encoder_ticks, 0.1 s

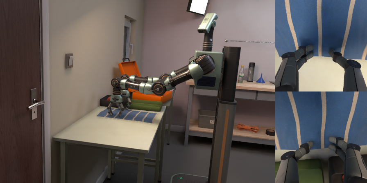R joints 53 -15 40 -8 -94 13, 649 -80 26, 0 2 -100, 100 -3 0, 40, tips 0 -29 145, 12 28 147, -12 28 146. L joints 52 -12 43 -7 -94 7, 656 116 25, 2 0 -100, -100 3 -2, 40, tips 0 29 145, 12 -28 146, -12 -28 147. Torso joints 661. Base. Camera 175 1797 538, 19 -96 -19, -98 -20 5
2653,1873,2505,1954,982,2198,40,0,-29,145,12,28,147,-12,28,146,2641,1909,2534,1963,975,2133,40,0,29,145,12,-28,146,-12,-28,147,661,0,0,2048

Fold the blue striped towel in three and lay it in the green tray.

2652,1874,2479,1942,1011,2199,40,0,-29,146,12,28,146,-12,28,146,2641,1913,2509,1966,1001,2133,40,0,29,145,12,-28,146,-12,-28,146,661,0,0,2048
